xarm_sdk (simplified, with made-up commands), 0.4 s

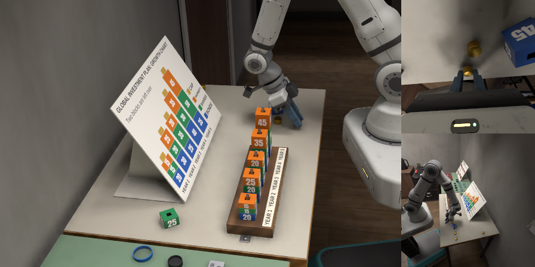R 279 -159 22, -48 16 -86, -32 -95 0, 23. Base. Camera 594 1162 861, -2 -84 -54, -99 8 -8
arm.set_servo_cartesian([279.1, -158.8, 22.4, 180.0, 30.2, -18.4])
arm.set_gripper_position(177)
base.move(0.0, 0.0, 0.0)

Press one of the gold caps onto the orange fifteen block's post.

arm.set_servo_cartesian([290.6, -135.7, 111.0, 180.0, 30.1, -18.4])
arm.set_gripper_position(0)
base.move(0.2, 0.0, 0.0)
